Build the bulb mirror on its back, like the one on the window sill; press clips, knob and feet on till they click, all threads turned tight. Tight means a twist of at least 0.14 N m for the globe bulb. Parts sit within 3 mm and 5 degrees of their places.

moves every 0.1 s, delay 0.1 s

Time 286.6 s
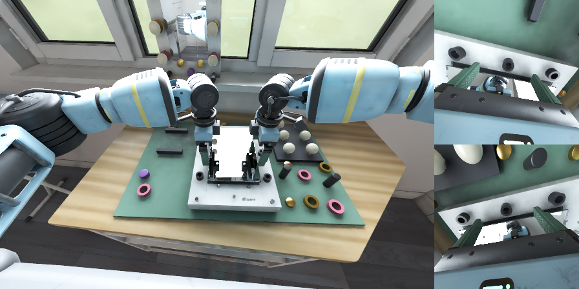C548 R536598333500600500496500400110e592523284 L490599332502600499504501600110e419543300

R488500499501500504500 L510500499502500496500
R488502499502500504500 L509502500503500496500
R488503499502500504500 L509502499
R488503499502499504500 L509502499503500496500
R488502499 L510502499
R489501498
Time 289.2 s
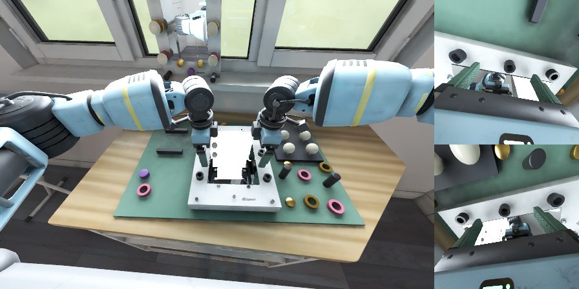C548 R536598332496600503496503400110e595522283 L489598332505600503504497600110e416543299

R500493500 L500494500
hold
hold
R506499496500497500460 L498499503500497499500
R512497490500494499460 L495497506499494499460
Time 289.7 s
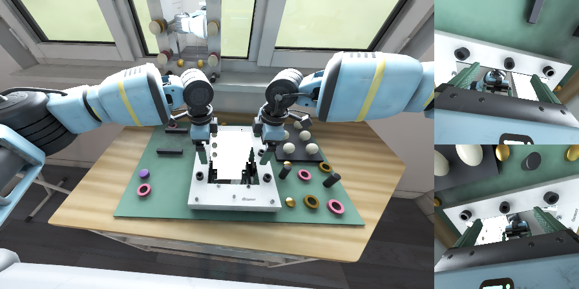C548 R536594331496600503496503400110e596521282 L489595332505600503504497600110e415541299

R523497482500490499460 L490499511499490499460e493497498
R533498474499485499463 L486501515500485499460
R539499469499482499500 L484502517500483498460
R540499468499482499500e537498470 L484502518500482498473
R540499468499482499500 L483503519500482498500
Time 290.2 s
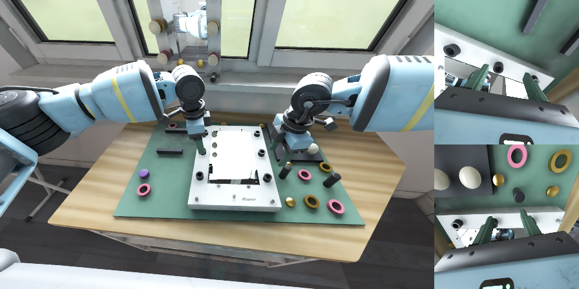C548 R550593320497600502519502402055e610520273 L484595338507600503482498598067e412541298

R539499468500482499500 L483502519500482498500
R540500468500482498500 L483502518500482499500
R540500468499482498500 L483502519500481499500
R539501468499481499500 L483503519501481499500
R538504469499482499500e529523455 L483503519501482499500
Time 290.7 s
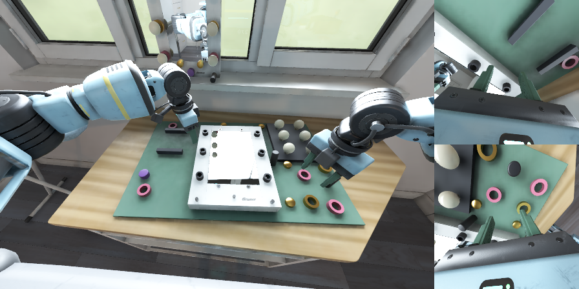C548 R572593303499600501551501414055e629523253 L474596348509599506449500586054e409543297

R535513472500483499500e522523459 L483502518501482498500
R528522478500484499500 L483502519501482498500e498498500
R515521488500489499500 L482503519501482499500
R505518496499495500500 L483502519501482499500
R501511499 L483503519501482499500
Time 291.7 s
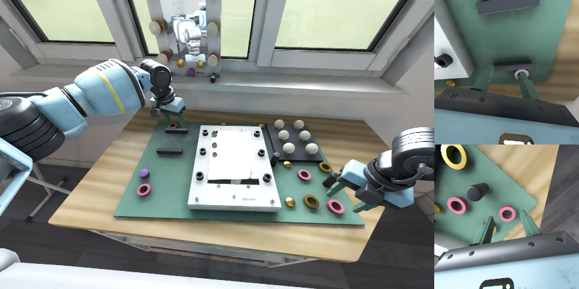C548 R588604289500600500575500433055e640534234 L455599369506599514406501534054e408544297

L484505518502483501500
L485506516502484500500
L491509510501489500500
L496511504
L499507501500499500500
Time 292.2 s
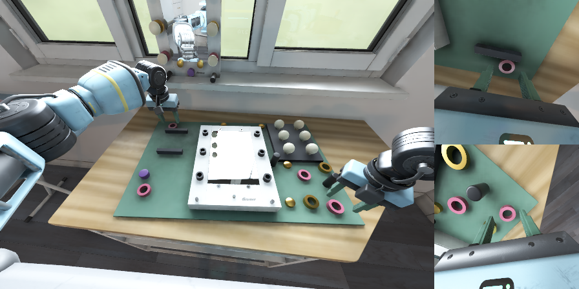C548 R588604289500600500575500433055e640534234 L448602377502599517400501505054e413546298

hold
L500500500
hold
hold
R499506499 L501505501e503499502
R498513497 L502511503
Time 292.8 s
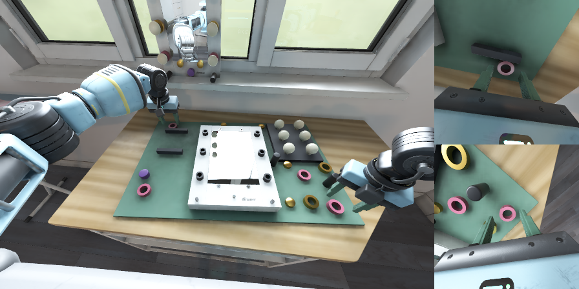C548 R588604289500600500574500433055e640534235 L447605378502599517400501504054e414547299

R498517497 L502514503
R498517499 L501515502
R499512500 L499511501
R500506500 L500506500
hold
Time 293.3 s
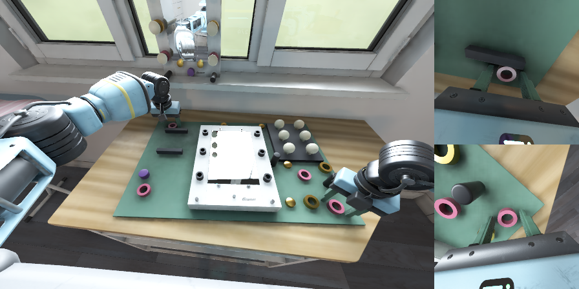C548 R587611288500600500575500433055e640536236 L448610379502599517400501504054e416549299

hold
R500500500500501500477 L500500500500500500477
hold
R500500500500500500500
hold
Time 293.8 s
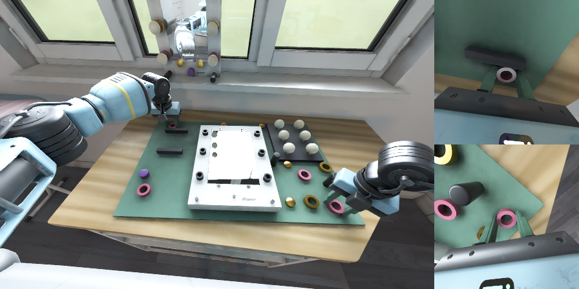C548 R587611288500600500574500433038e640536236 L448611379502599517400501504039e416549299

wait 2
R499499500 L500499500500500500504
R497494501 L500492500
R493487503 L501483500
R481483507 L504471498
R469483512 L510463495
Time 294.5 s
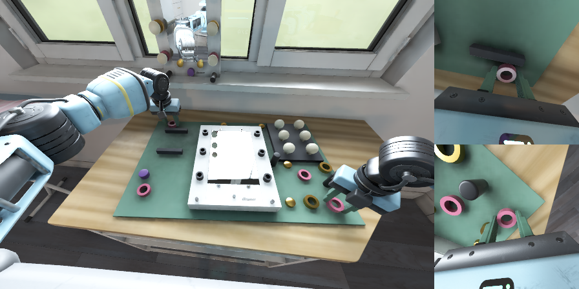C548 R585608289500600500574500433038e639535237 L448606379502599517400501504039e415548299

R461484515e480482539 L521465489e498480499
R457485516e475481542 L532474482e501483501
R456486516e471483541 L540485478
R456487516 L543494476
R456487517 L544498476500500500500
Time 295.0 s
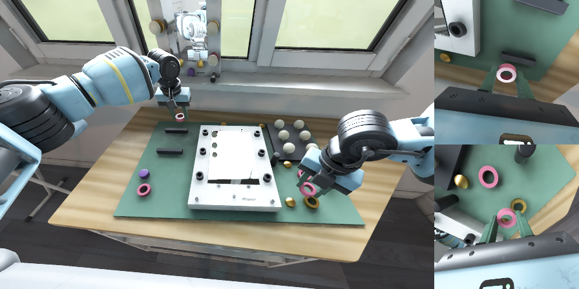C548 R563599298500600500574500433038e628527257 L464592370502598517400501504039e415540299

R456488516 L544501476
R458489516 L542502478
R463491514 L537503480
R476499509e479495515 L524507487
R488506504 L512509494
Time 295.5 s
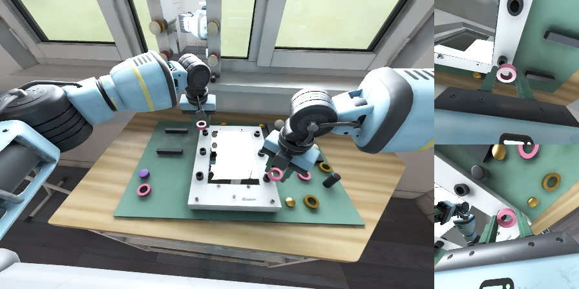C548 R540594306500600500574500433038e608522275 L486593358501598517400501504039e424541301

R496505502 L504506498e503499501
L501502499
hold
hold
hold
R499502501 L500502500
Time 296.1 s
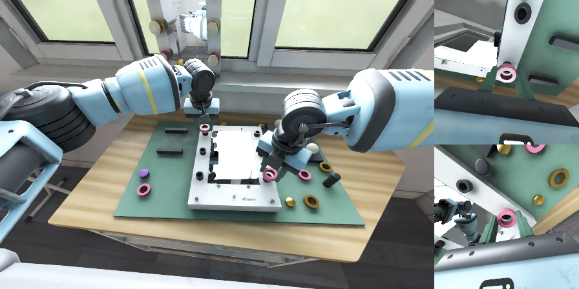C548 R539595307500600500574500433038e607522276 L487595357502599517400501504039e425540301

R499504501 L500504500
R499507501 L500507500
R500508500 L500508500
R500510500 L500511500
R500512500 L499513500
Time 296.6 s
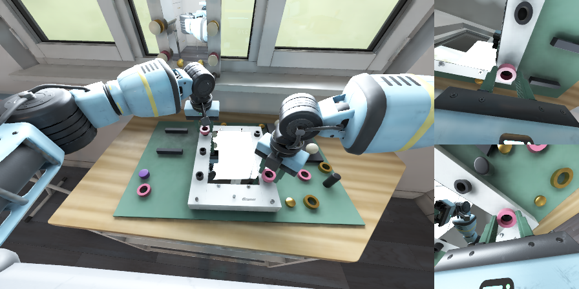C548 R539598307500600500574500433038e606523277 L487597357502598517400501504039e425542301

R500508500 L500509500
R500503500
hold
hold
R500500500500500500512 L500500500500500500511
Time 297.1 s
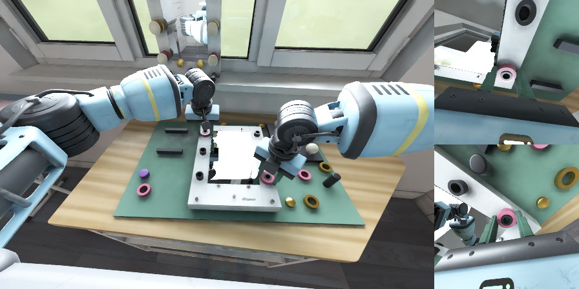C548 R539601307500600500574500433038e606525278 L487601357502599517400501504039e425544301

hold
hold
hold
R500499500 L499499500
R500497500 L499497500
R500492500 L500492500
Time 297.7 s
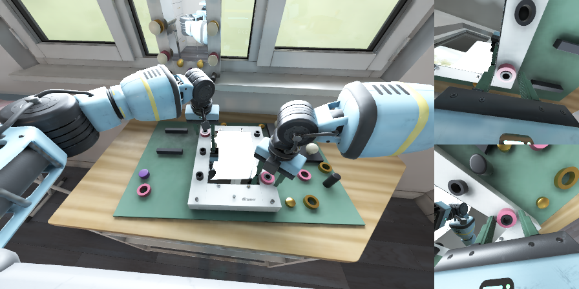C548 R539601307500600500574500433050e606525278 L487601357502599517400501504050e425544301

R501485501 L501485501
R505480504500496500493 L507479508503502500493
R511477508500489500500 L516476520507504500500
R518482513500484500500 L525485530511506499500
R523493517500482500500 L531503537512508499500
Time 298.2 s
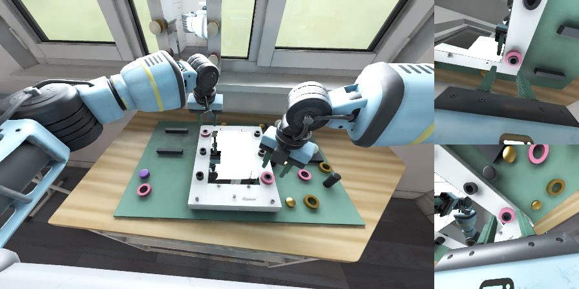C548 R542591310500600500581500441043e608522275 L492591363503597524400501508043e429540301

R526503520500482499500 L531518539512508499500e541510499
R526510520500481499500 L530523537512507498500
R525513519500481500500 L523521528510506498500
R525514519500481500500e506508497 L513520515506504499500
R524514518500482500500 L504514506
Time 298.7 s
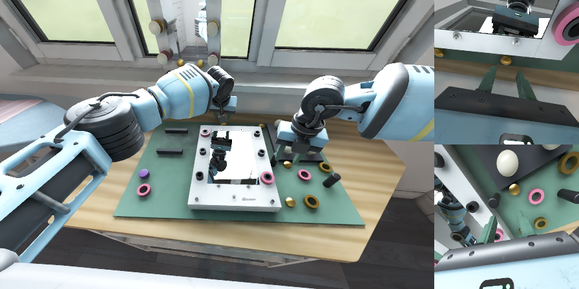C548 R557596321500600500597500476043e614527272 L506601381510590542402501521043e450546300

R522514517500483500500 L500507502
R517515513500486500500 L500502500501500500500
R510519506500492499500
R504522502
R501522500499499498500
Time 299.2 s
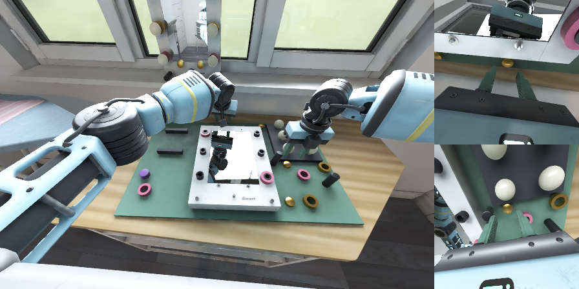C548 R564598327498600502600502496042e616530272 L507602382510590543402500521043e451548301

hold
hold
hold
hold
hold
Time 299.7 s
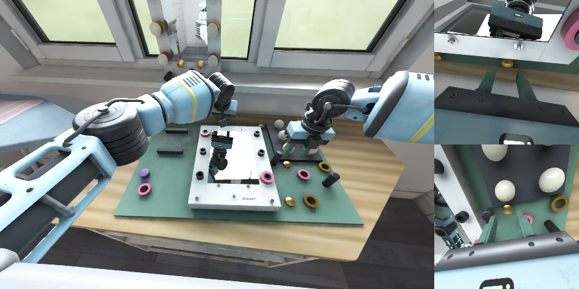C548 R565599328496600502600504497042e617530271 L507602382510590543402500521043e451548301

hold
hold
L500502503
L500503504
L501504504
hold
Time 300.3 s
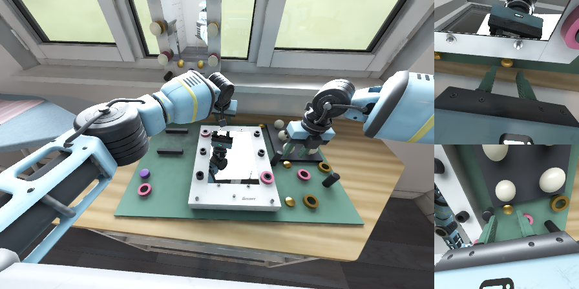C548 R565598328496600502600504497042e617530271 L507603382510590543402501521043e451548301

hold
R500522498
R500527498 L501507503
R500533497 L502514503
R500543497 L502519503
R501502503499500500500 L500503503
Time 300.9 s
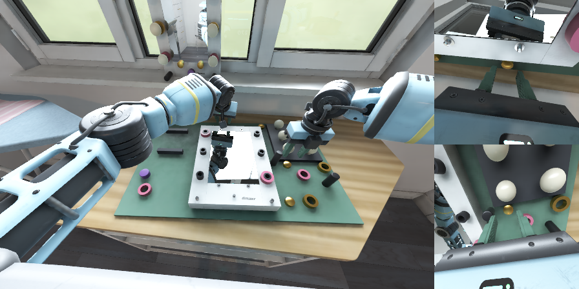C548 R564599328495600504600505497042e618531271 L507605383510590543402501521043e453550300

R501502502499500499500
R499503505
hold
hold
hold
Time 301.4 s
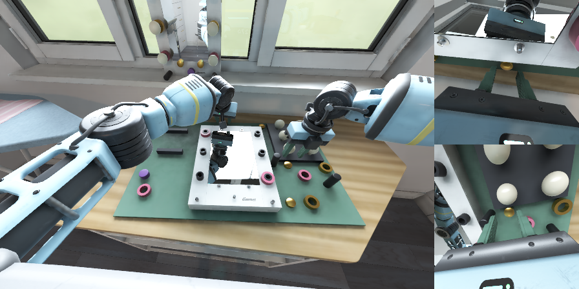C548 R564599328494600504600506497043e618531270 L507605382510590543402501521043e452549299

R500500500
hold
L500500500
hold
R500500500500500500494
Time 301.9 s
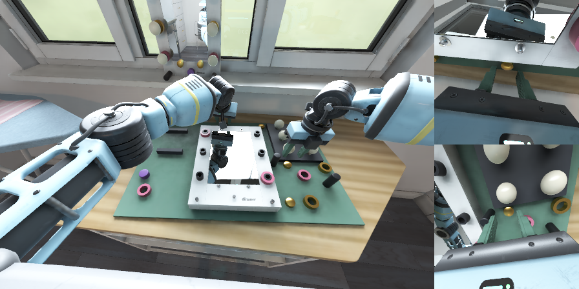C548 R564599328495600504600505497043e618531270 L507605382510590543402501521043e452549299

R500500500501500500500
R500501499504499500500
R501501499508498499500
R501501498512497498500
R501502498515497498500
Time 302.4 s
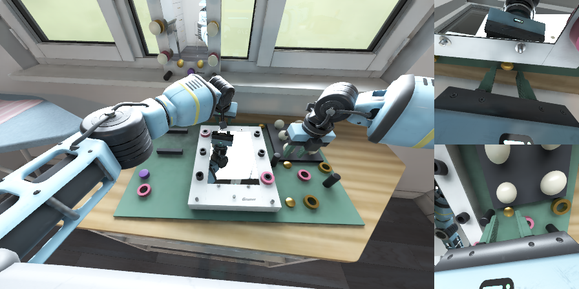C548 R564599328496599510600505499037e619531268 L507606382510590543402501521043e453549299

R500502497516496499500e512499486
R500501497515496499500
R500500498514497499500
R500500498511497500500
R500500498507498500500
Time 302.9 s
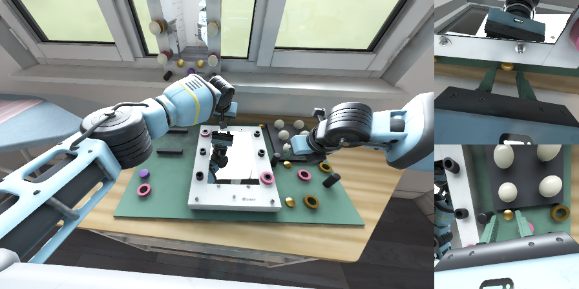C548 R565600326497592539600500507037e627532260 L507606382510590543402501521043e452549299

R500500499504499500500
hold
hold
hold
hold
R500509501 L501508498
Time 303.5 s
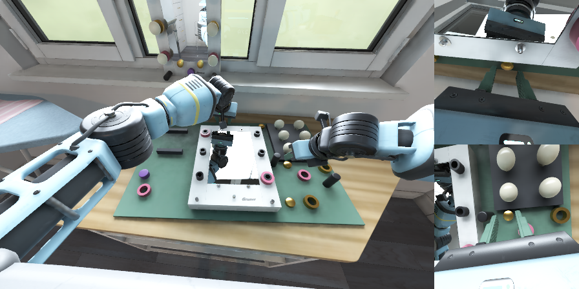C548 R565600326497590544600500508037e627532259 L507606382510590543402501521043e452549299

R501519501499500499500 L501514497
R501524500 L501513498
R500522500e499508503 L500506500500500501474
R500515500e498504503
R500508500 L500501500
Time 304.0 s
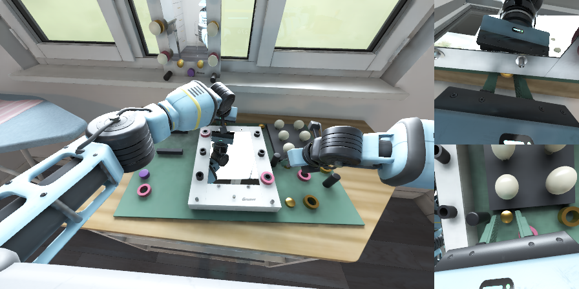C548 R565610326497590543600499508037e626536261 L507610382509590543402500521027e453552299

hold
L500501500
R500499501501500500480
hold
R500501500
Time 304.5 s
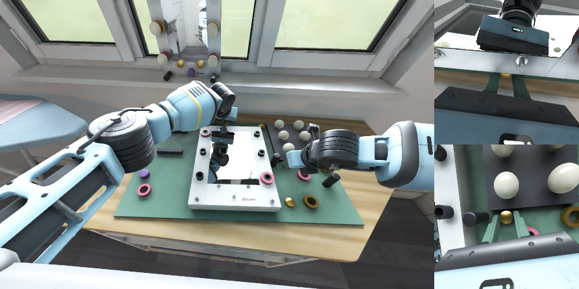C548 R565611326498590544600499508027e626537261 L507610382509590543402500521026e454552299

hold
L500500500
L500492499
R500499500 L499482497
R500492500 L497470489
R499482500 L495464479500500499500
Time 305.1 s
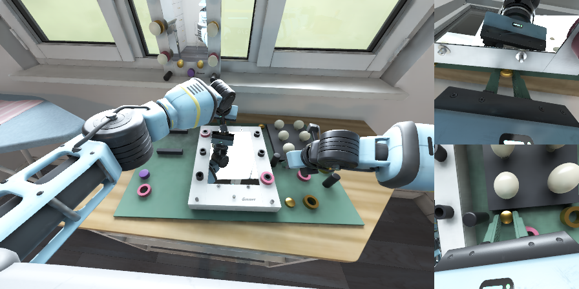C548 R565611326497590544600499508027e626537261 L507607381509590543402500521026e451550299

R495469496500502500500 L491470468e457478506
R489462492500505500500 L490481461
R477466486500507500500e489481510 L492494469
R466476479499508500500e481482519 L496504484
R459489475499508500500e474487526 L498507494
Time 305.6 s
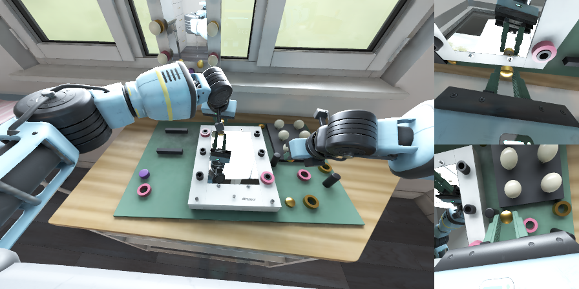C548 R558594322501590544600499500027e622528264 L503594365510590543402500521026e431542302

R457498473500508500500e467491530
R456500472500508500500e463491531
R456501472500508500500
R458503474500508500500
R461505475500507501500 L500500500
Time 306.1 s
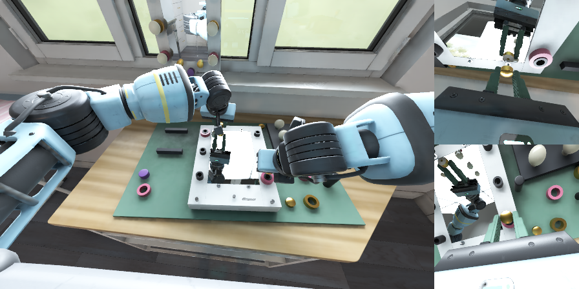C548 R536592308507590543599499487027e606524277 L503595364509590543402500521026e431542301

R473507483500505501500
R486510491
R495507497499501500500
R499503499
hold
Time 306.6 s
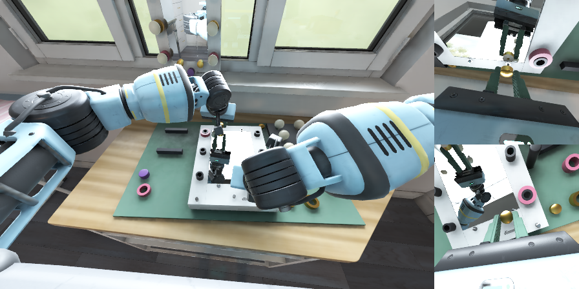C548 R523595300510590543598499479027e592526286 L503595364510590543402500521026e431542301

hold
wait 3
L500499499
L500498498
hold
hold
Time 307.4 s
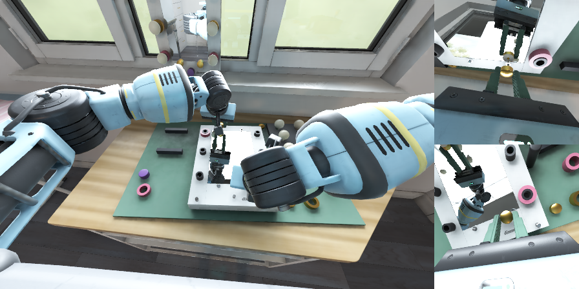C548 R523596300510590542598499479027e592527286 L503595363510590543402500521026e430541301

hold
R500502501 L500501500
R499504501e497499501 L499503499
R499506500500500499500 L499505499
R499507500 L500507500
R500512500 L500511500
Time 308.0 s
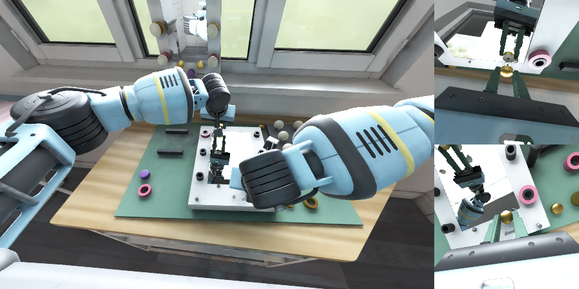C548 R523599301510590542598499479027e591528287 L502597364510590543402500521026e430543302

R500513500 L500509500
R500509500 L500511500
R500508500 L500514500
R500504500 L500515500
R500501500 L500514500
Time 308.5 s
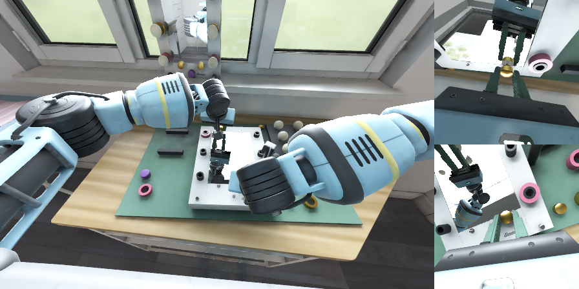C548 R523601302511589544598498479027e590530288 L503599364510589545402500521027e430544302

R500500500 L501507501
L501498499
L501497499
hold
hold
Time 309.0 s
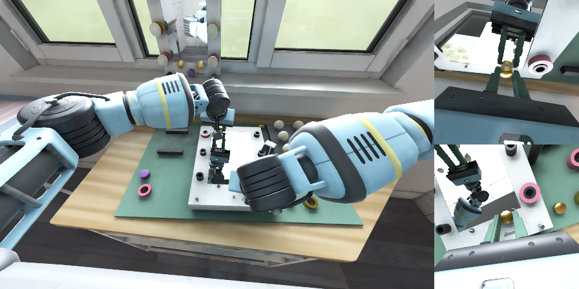C548 R523601301511590542598498479027e590530287 L502600364509590543402500521026e430545301

hold
R501500500500500500510 L502499499500500500510
R501500500500500500509 L502499499500500500509
R500499500
hold
